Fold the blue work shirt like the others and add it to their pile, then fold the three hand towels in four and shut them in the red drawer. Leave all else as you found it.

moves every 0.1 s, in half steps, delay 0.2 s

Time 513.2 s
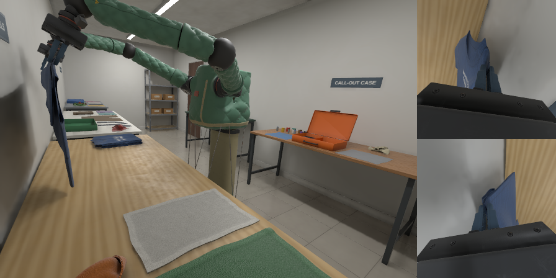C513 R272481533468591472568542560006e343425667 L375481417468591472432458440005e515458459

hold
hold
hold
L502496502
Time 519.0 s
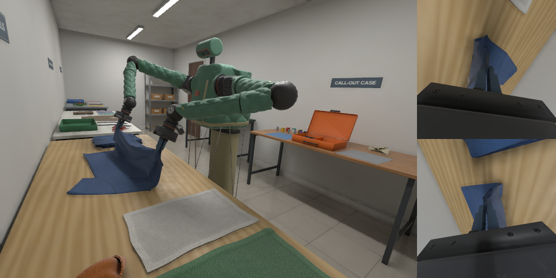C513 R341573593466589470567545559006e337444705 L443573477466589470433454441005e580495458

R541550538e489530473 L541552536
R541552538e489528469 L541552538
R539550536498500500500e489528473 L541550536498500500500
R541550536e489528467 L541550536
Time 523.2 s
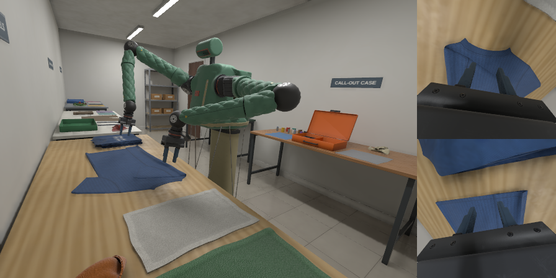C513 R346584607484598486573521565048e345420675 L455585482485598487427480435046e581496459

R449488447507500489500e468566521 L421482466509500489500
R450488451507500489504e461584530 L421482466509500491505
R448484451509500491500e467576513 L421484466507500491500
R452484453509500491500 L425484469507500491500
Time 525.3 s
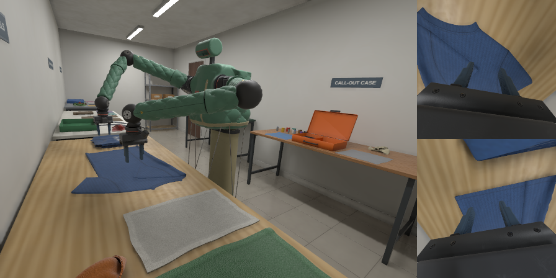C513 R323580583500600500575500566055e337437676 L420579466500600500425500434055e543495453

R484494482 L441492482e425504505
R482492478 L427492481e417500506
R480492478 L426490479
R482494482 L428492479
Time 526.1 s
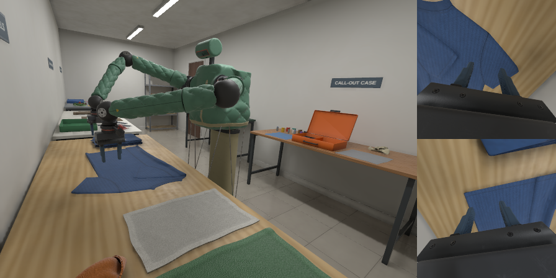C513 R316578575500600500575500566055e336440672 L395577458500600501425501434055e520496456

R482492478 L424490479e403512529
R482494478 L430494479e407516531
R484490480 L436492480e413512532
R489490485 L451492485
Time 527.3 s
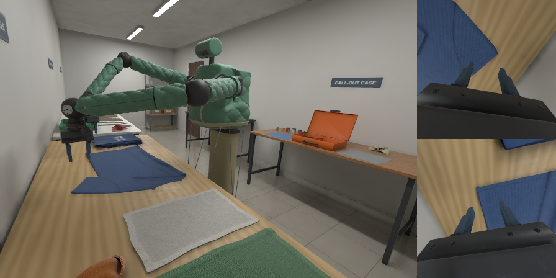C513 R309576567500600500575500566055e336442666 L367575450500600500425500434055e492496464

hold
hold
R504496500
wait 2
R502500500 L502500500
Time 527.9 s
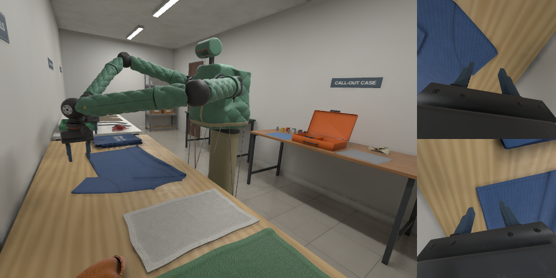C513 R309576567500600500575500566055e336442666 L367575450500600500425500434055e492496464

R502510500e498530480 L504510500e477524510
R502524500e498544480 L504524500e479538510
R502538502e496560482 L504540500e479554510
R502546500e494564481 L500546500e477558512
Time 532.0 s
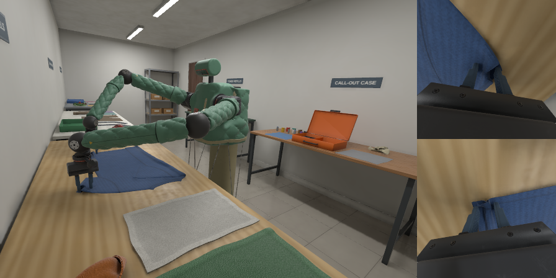C513 R310611568499600500575500566032e336475664 L368611452499600500425499434035e493531464

R505502507500500500495 L507506507500500500497
R507502507 L508506505
R508504505500500500496 L508506505502500500495
R507504507 L508506505
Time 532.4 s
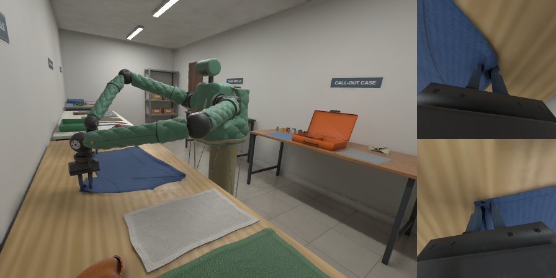C513 R311611569500600500575500566022e336474664 L369611452500600500425499434023e494531463

R505504507500500500494 L508506505500500498495
R507504507 L509506507
R507504507500500500493 L507506507500500500493
R507502507500500500493 L507506507500500500493
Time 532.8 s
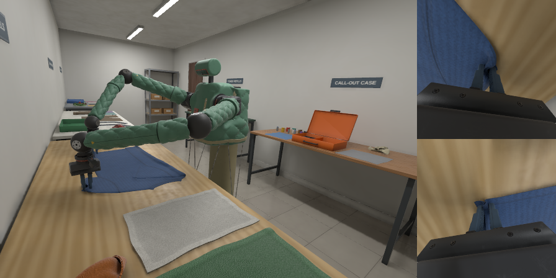C513 R312611569500600500575500566013e336474665 L370611453500600500425500434013e495531463

R505504507 L508506505e485506507
R505504507 L508506505
hold
hold
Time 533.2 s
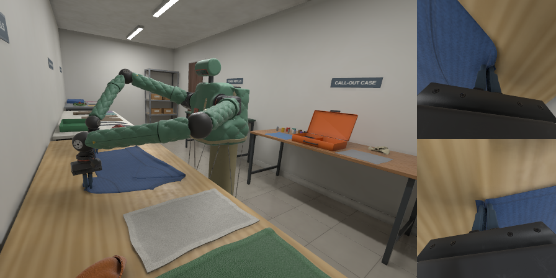C513 R313611570499600500575501566005e336474666 L371611454500600500425500434005e496531462

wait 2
R504500502 L508496503
R504494502498500502500 L510484505498500500500
R504486504498500504500 L513464509498500504500
R506478505495500506500e495512510 L517442516495500506500
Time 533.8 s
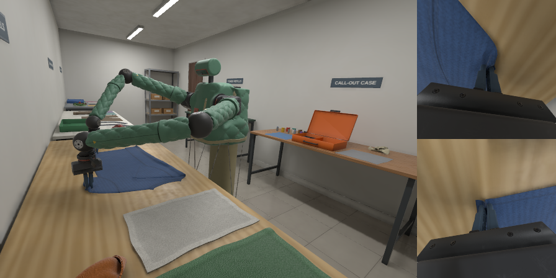C513 R313611570499600500575501566005e336473666 L371611454500600500425500434005e496530462

R508472505495500506500e492516519 L522434518495500506500
R507472507493500505500e492518519 L524434520495500506500
R508474505493500505500e497506510 L526438523493500507500
R508478505493502507500e500500504 L530444525493500507500
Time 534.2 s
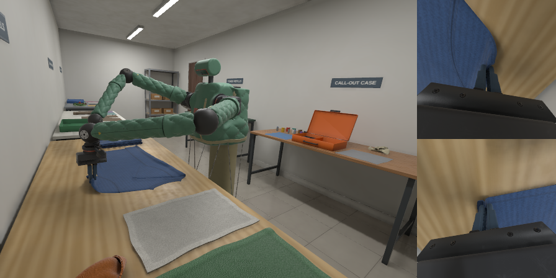C513 R314607571496600497575505566005e336472671 L375600457496600497425495434005e502525460

R508478505493500507500e502494500 L533446529493500507500
R509482509495500508500e502494500 L537452530495500506500
R511482509493500509500 L541456534493500507500
R511486509493500509500 L543462536493500507500
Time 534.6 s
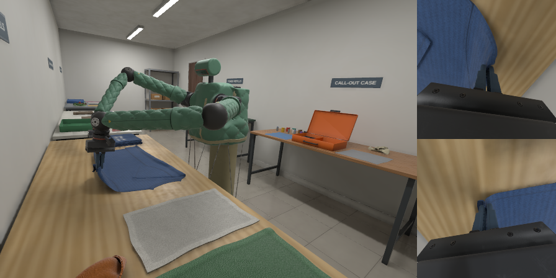C513 R315603572491599492575512565005e337469675 L381588463491599491426487434005e511519457

R511486511493500509500 L546470541493500509500e535492493
R513488511493500509500 L548474543493500509500e539488494
R515490511491500509500e499504508 L550476543493500509500
R513488511491500509500e496510516 L550478545493500507500
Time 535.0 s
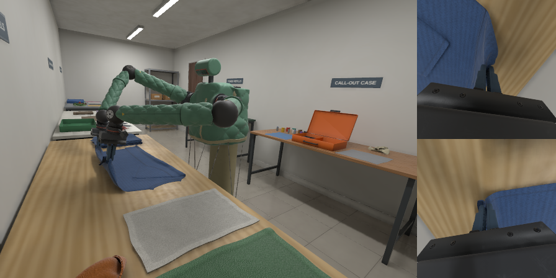C513 R317600574485598487574519565005e338465679 L389582470485598487427480435005e521516455

R511490511493500509500e492518519 L548482545493500507500
R513494511493500507500e490524517 L548490543491500507500
R511498511493500507500e493520511 L550500543493502507500
R511500511493500507500 L550508543493502507500
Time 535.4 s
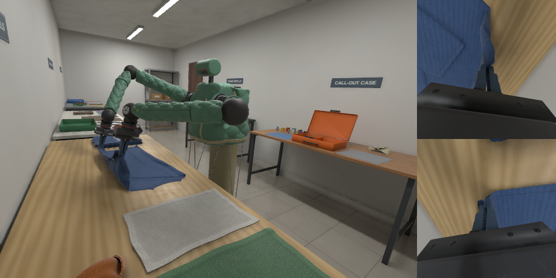C513 R320599576479596482572528563005e339464684 L399577479479596482428472436005e532513454

R511502509493500509500 L548518541493500507500
R511504509493500507500 L546522541493500507500
R511506509493500507500 L548526543495500508500
R511506509493500507500 L548526543495500508500
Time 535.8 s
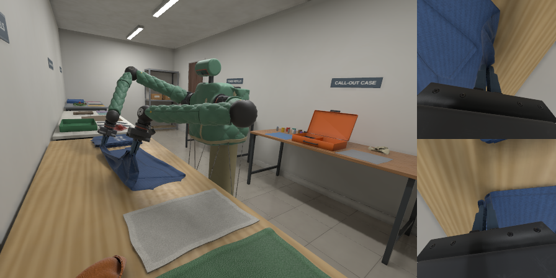C513 R322599578473594477570535562005e338466689 L409579487473593476430464438005e540515453

R511506509493500507500 L544528540495500506500
R509508509495500506500 L543532538495500506500e514520501
R507510507495500506500e493512487 L541538536495500506500e512520501
R508510505495500506500e496506482 L539542534495500506500
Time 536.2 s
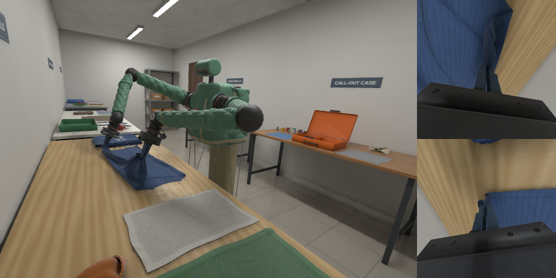C513 R324601580468590472568543560005e338469692 L420586497468591472432458440005e547519453

R508510505495500506500e495510485 L537548530496500504500
R506512505495500506500e493518491 L535550529496500504500
R506512505e490524495 L531550529496500504500
R506512505498500504500e490524495 L528544527496500504500
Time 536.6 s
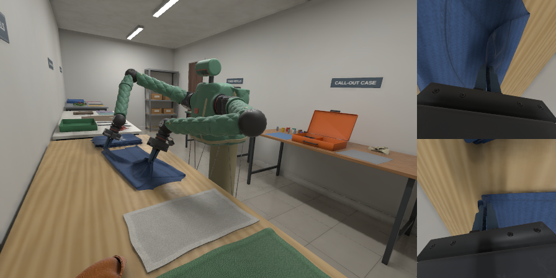C513 R325604580464588469566547558005e337471693 L428596504465588469434453442005e551524453

R504508504498500504500e493518493 L524534520
R504504504 L517520514500500502500
L507508507
L504502502
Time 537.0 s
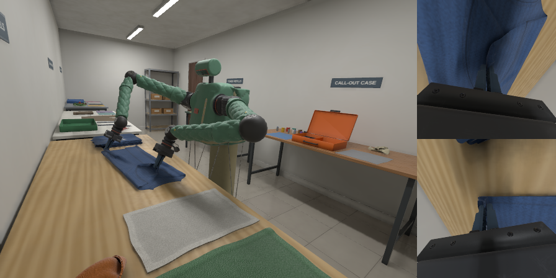C513 R326606581462587468565550557005e336475694 L433605509463587467435450443005e552530454

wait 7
R500498502
hold
hold
hold
hold
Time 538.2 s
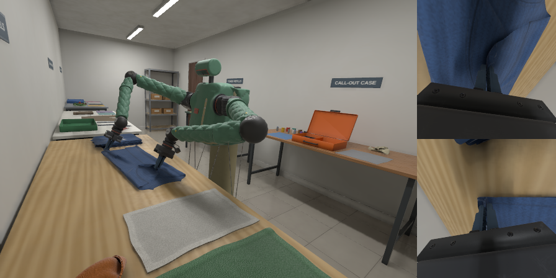C513 R326607581462587468565550557005e336475694 L434606509463587467435450442005e553531454

hold
hold
R502496502498500500523 L502498502498500500523
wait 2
R502498500
hold
R508492505 L506492505
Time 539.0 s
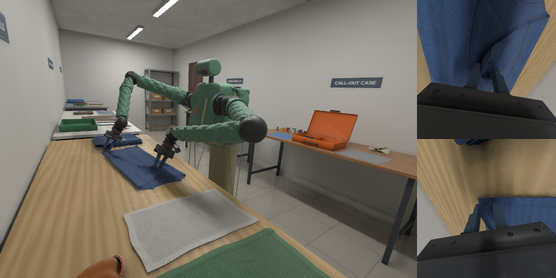C513 R326607582463587467565550557028e336476695 L434606509463587467435450443028e553531454

R515486511 L511486511502500500500
R524472522502502496500 L520472524504498498500
R533458533505504494512 L527456535506496497512
R535444535507506489500 L523442534511494493500
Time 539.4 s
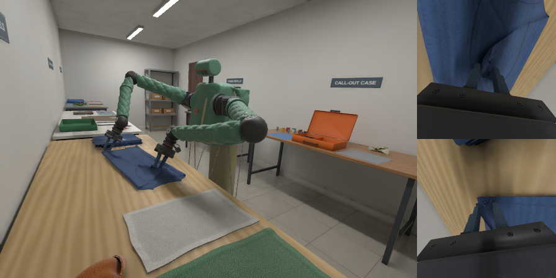C513 R327606582463587467565550557028e336475696 L434605510463587467435450443028e553530454

R531438537510508483522 L511434533515492487522e472464497
R529434537512512481500e527440513 L491430529517488486500e454460496
R526438539514514479509e525452516 L475436526520486484509e440464496
R530440545514516477500e526458523 L460440522522484484500
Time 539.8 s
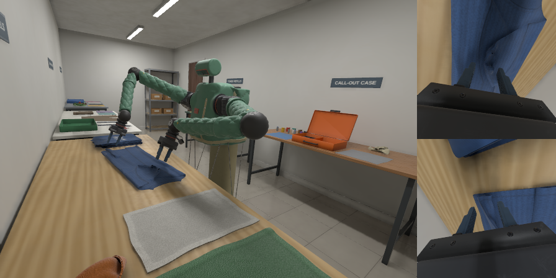C513 R334595589469591472571542556050e341465702 L438594517469591472435458436050e552525454

R533442551514518477510e525466531 L448444521520482484510
R535446556514518477500 L442450521520482484500
R535446556514518477508 L440454520520482484508
R537448554514518479500 L438456518518482484500
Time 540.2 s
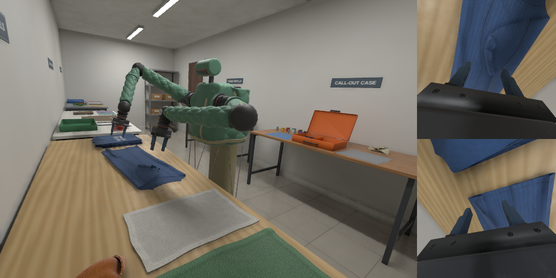C513 R340583599480597484583525550069e347455710 L430582522482597483439476424069e539518453

R537452552514518479503 L440458516518482484503
R530458543514516483500 L453464514515486487500
R519472530509510489500 L471476509509492493500
R513482515505504494500 L486486503504494496500
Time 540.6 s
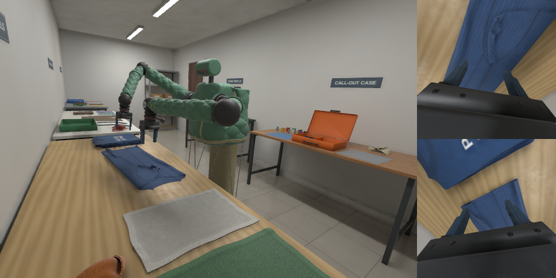C513 R346574609493600494590509542080e352452721 L419573525495600494447492416080e522515455

R508492505502502498500
hold
hold
hold
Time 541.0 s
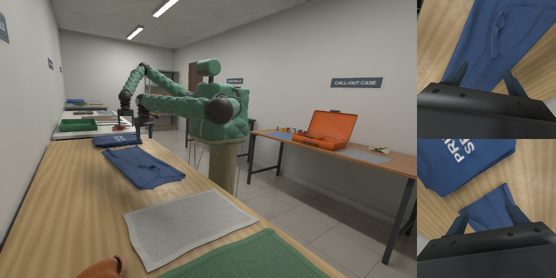C513 R349569614500600500593500536080e354452725 L412569527501600500453500412080e517514456

hold
hold
L506498501
hold
hold
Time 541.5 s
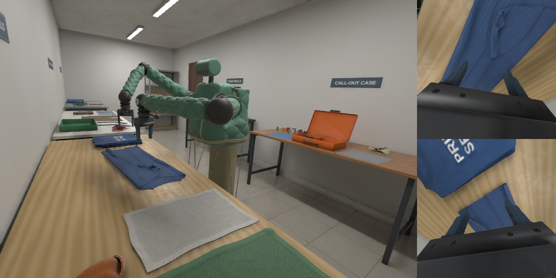C513 R349569614500600500593500536080e354452725 L412569527500600500452500412080e516514456

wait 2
R502496502 L502496500
R500496504
R499494506500502500500
R497494508500504500500
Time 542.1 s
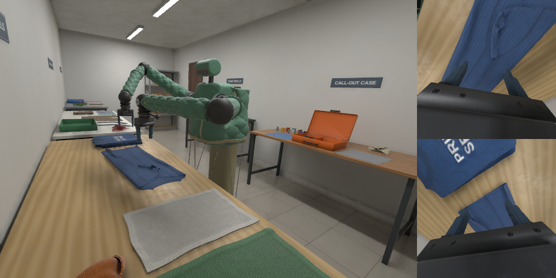C513 R349569614500600500593500536080e354452725 L413569527500600500452500412080e517514456

R497492510500506502500
R495492514500506502500
R495492516500506502500
R492492519500508502500
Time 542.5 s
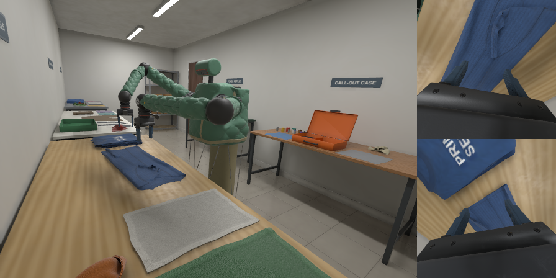C513 R348569616500600500594501534080e354452727 L413569527500600500452500412080e517514456

R490490521500508502500e504496502
R490490523502510502500
R490490523502510502500
R489490527500512502500
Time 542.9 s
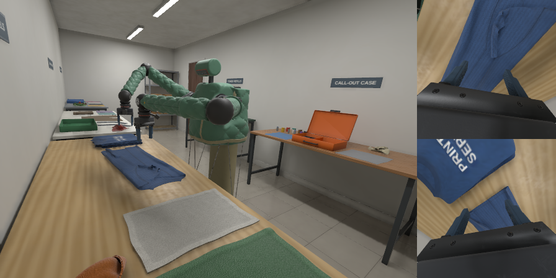C513 R346568619498600500596502529080e356453731 L413569527500600500452500412080e517514456

R487490529500512502500
R487490531500514502500e508502517
R487490533500514502500e508500517
R489490535500516502500e510504521
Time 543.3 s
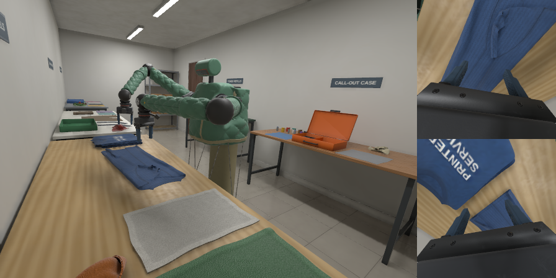C513 R343566625497600500598503521080e359454738 L413569527500600500452500412080e517514456

R489490535500516502500e510504523
R489492535500516502500e508510521
R489492535498516502500e510512525
R490494537498518500500
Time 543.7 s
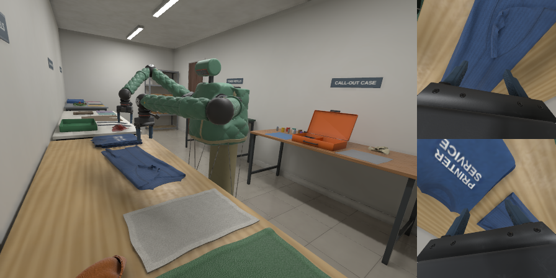C513 R340565632496600500599504509080e362455745 L413569527500600500452500412080e517514456

R492496537500518500500
R494496540500518500500
R494498538498518500500
R497500536498518500500
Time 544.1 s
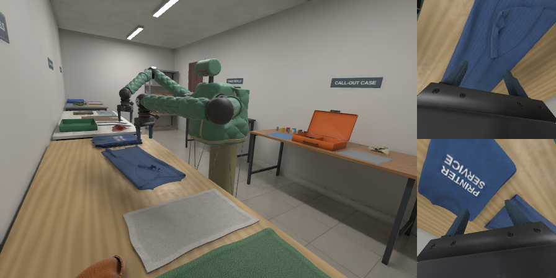C513 R337564639496600499600504498080e366458753 L413569527500600500452500412080e517514456

R497502536498518500500e507526527
R499502534498520498500e506532527
R501504532498520498500e505536529
R503506530498518498500e506536527
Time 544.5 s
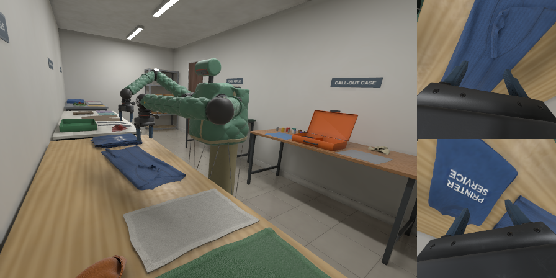C513 R335565647496600498599504484080e371463762 L413569527500600500452500412080e517514456

R505508529496518498500e506540527
R506510525496518498500e504544526
R506512521496518498500e500550524
R508514519496518496500e498558522
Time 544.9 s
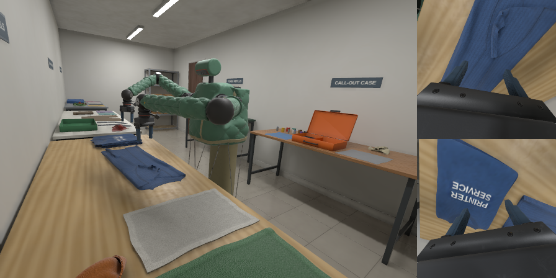C513 R335567654498600496595501470080e374470770 L413569527500600500452500412080e517514456

R509514515498516496500e494560520
R511516511498516496500e492564517
R514516505497516494500e492570519
R514516503497516494500e491572515
